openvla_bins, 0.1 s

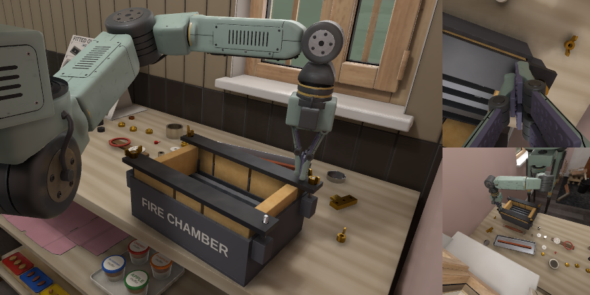R 162 41 684, -6 91 40, 94 18 -28, 0. Base. Camera 463, 6 -91 -41

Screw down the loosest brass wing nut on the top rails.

130 124 125 127 128 128 68 128 128 128
